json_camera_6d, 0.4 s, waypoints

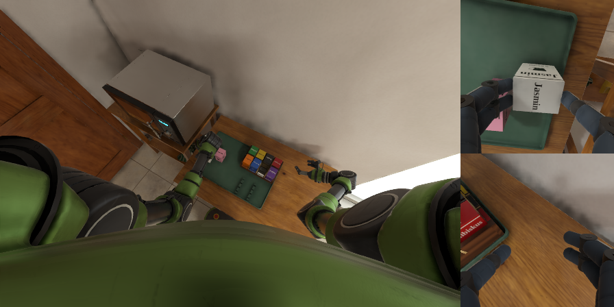R 437 73 966, -24 -34 91, 94 -31 13, 66, tips 0 -42 145, 12 41 146, -12 41 146. L -149 -1 1001, 0 40 92, -89 -41 19, 56, tips 0 37 145, 12 -36 146, -12 -36 146. Base. Head 5 66. Camera 1017, 0 -41 -91
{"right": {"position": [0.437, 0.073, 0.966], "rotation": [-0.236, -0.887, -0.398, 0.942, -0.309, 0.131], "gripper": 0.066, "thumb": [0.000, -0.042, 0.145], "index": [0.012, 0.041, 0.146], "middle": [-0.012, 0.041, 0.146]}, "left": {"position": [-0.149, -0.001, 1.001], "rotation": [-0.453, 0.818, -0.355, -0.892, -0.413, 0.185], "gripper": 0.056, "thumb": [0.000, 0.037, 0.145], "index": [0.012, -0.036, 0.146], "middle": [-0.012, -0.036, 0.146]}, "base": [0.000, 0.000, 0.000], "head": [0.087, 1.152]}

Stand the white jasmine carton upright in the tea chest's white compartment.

{"right": {"position": [0.437, 0.073, 0.966], "rotation": [-0.236, -0.887, -0.398, 0.942, -0.309, 0.131], "gripper": 0.067, "thumb": [0.000, -0.042, 0.145], "index": [0.012, 0.041, 0.146], "middle": [-0.012, 0.040, 0.146]}, "left": {"position": [-0.140, -0.039, 0.909], "rotation": [-0.491, 0.799, -0.346, -0.871, -0.449, 0.200], "gripper": 0.041, "thumb": [0.000, 0.032, 0.144], "index": [0.012, -0.033, 0.146], "middle": [-0.012, -0.033, 0.146]}, "base": [0.000, 0.000, 0.000], "head": [0.087, 1.151]}
